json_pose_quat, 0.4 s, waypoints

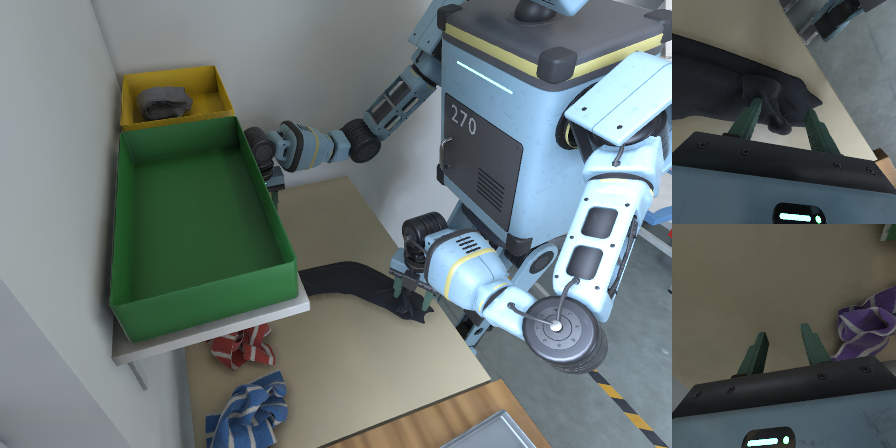R 521 -273 850, 0 -8 -100, 100 -1 0, 46. L 273 124 809, -1 0 -100, -59 81 0, 60. Base. Camera 669 622 1553, -29 -71 -65, -93 36 1
{"right": {"position": [0.521, -0.273, 0.850], "rotation": [0.026, 0.710, 0.703, -0.029], "gripper": 0.046}, "left": {"position": [0.273, 0.124, 0.809], "rotation": [0.005, 0.311, -0.950, 0.000], "gripper": 0.060}, "base": [0.000, 0.000, 0.000]}

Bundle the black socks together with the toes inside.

{"left": {"position": [0.272, 0.124, 0.794], "rotation": [0.005, 0.312, -0.950, 0.000]}}
